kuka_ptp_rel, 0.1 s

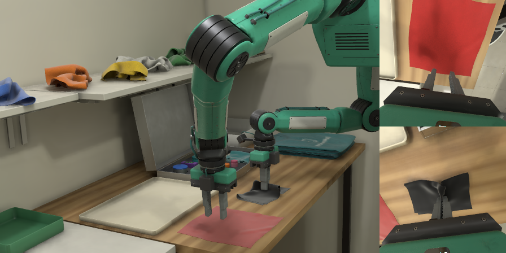R joints 0 4 -46 98 4 -95 51, 342 4 27, -1 1 -100, -8 -100 -1, 3. L joints 45 71 -100 115 50 -49 -32, 331 366 69, 0 -7 -100, -100 3 0, 34. Torso joints 843. Base. Camera -279 1518 585, 50 -84 -21, -87 -50 -4

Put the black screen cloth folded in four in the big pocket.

R: PTP_REL {A1 0.06, A2 -0.05, A3 0.05, A4 0.72, A5 0.01, A6 -0.80, A7 0.00}
R: GRIP(0.4)
